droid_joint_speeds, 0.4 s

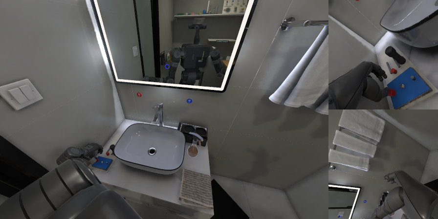R joints -6 32 45 121 93 -69 74, 384 -363 1127, 41 91 9, 85 -35 -39, 96, tips 15 -12 123, 21 106 124, 4 106 125, -13 107 122, -28 104 102. L joints -1 9 84 95 35 -76 -64, 138 654 761, 1 18 -98, -92 -38 -8, 24, tips 13 -28 124, 23 -67 125, 6 -67 125, -10 -40 66, -21 -39 59. Torso joints 333. Base. Head 35 36. Camera 67 48 1440, 65 47 -60, 58 -82 -1

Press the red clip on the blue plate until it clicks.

[0.00, 0.00, 0.01, -0.01, 0.01, -0.01, -0.01, 0.00, 0.000, 0.000, 0.000, 0.000, 0.000, 0.000, 0.000, 0.000, 0.000, 0.000, 0.000, 0.000, 0.000, 0.000, 0.000, 0.00, 0.02, 0.00, 0.09, -0.01, -0.08, 0.06, 0.70, 0.000, -0.002, -0.001, 0.000, 0.000, 0.000, 0.000, 0.000, 0.000, 0.000, 0.000, 0.000, 0.000, 0.000, 0.000, 0.000, 0.000, 0.000, 0.000, 0.00, 0.00]
